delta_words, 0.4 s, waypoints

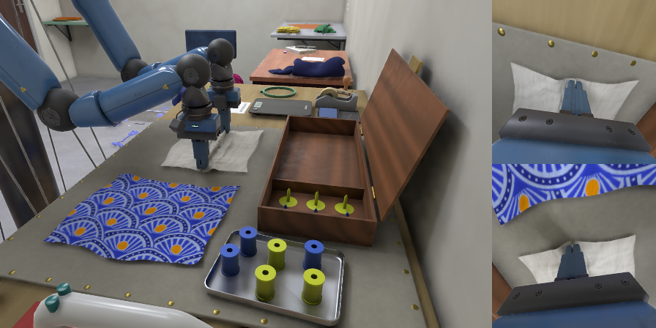R -111 393 725, 2 100 0, -98 2 19, 2. L -66 395 948, 2 100 -1, 98 -3 -19, 2. Base. Camera 411, 0 48 88, 100 1 0

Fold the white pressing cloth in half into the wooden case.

R right 19 up 70 near 5 tipnear 2 tipright 11 close 2 L right 20 up 70 near 5 tipnear 2 tipright 11 close 2 B500500500
